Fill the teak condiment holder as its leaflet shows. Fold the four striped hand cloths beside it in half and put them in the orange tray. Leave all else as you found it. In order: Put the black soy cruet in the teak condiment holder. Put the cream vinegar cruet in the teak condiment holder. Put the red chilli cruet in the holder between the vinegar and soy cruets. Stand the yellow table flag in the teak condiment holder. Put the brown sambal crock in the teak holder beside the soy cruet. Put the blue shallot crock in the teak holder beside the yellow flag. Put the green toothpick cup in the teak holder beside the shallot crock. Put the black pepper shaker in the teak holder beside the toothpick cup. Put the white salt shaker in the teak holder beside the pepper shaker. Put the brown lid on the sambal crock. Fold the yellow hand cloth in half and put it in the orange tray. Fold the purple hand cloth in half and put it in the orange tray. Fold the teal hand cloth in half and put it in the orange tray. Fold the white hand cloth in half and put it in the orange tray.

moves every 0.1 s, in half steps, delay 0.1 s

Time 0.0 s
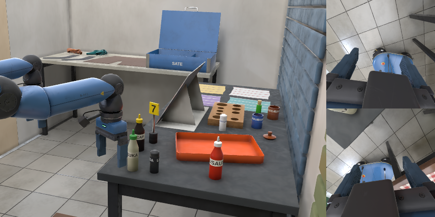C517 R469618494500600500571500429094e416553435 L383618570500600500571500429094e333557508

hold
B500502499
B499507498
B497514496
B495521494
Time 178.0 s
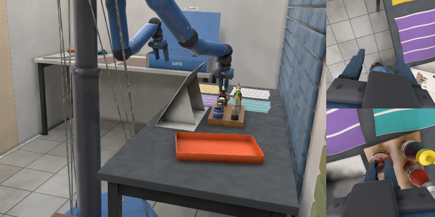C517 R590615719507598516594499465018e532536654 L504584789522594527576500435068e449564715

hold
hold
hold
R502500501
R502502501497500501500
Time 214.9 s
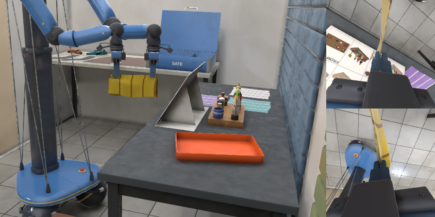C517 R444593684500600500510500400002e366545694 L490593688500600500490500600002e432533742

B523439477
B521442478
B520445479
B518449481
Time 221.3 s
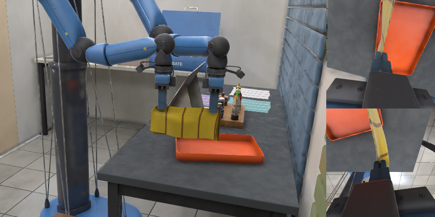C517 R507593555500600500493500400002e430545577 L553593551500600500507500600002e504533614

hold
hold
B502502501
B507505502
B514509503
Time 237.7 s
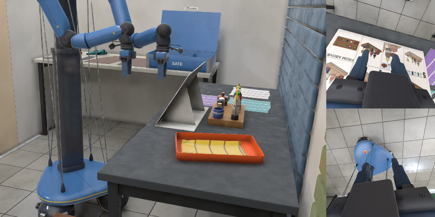C517 R459592699500600500481501402048e381549710 L505591690500600500520500598051e454549750

B469540495
B470539495
B470538495
B471536495
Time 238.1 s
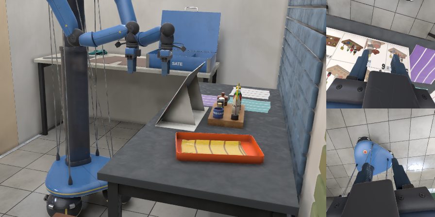C517 R464592719500600500480501402048e387549731 L510591710500600500522500598051e460549770

B472535496
B474534496
B475533496
B476531496
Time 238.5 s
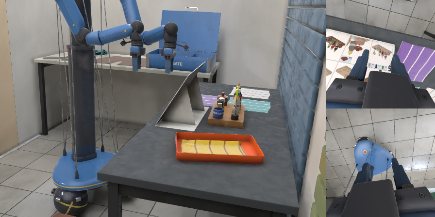C517 R468591737500600500478500402048e391549750 L514591727500600500523500597051e466549788

B478528496
B479526496
B481524497
B483522498
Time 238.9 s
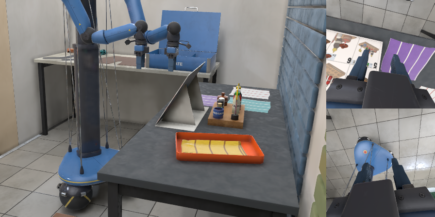C517 R473592752500600500477500403048e395549766 L518591741500600500524501597051e470549803

B485519498
B486517498
B489515498
B491512498
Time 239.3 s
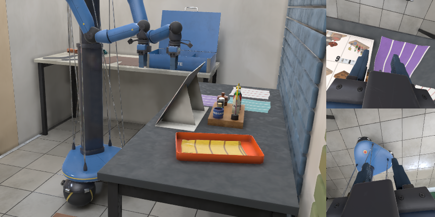C517 R475592762500600500476500403048e398549777 L521591751500600500525500597051e474549813

B493509499
B495506499
B497503499
B500503500
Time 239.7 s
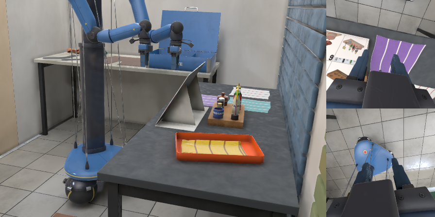C517 R477591767500600500476500403048e400549782 L523591756500600500525501597051e475549818

B505509501
B512521500
B519533500
B525542500
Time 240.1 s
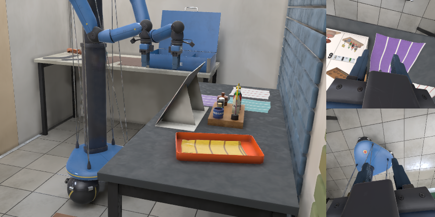C517 R480591767501600501476501403048e405549783 L526590756501600500525500597051e480549819

B528548500
B530552500
B530551500
B528547500
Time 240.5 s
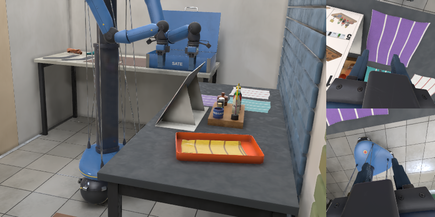C517 R506592769500600500476500403048e429549784 L552592758500600500525500597051e504549820

B523541500
B518532500
B513522500
B506510500
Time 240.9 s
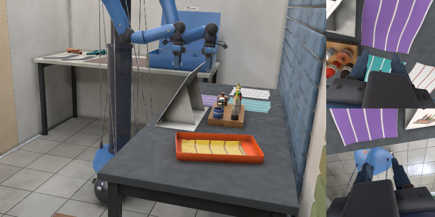C517 R528592770500600501476500403048e451549785 L574592759499600500525500597051e526549822

hold
hold
hold
hold
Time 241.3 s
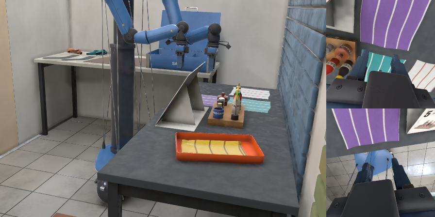C517 R530592771500600500476500403048e453549786 L576591759500600500525500597051e529549822

hold
hold
hold
hold
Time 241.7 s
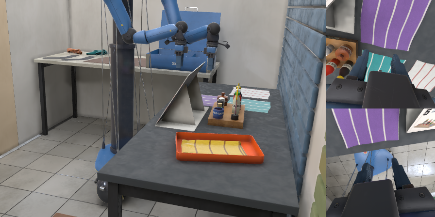C517 R530592771500600500476501403048e453549786 L576591759500600500525500597051e528549822

hold
R501518506 L499516504
R511540512 L511540509501498498500
R519560518499502502500 L520562513501500498500
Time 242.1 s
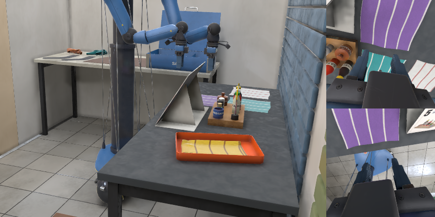C517 R531593771500600501476501403048e454549786 L576593760500600500525500597051e529549822

R526574519498504499500 L523574516500502500500
R526578522 L524580518500502500500
R523578523500502500500 L521578519498502499500
R518574517500504500500 L516574516498502499500
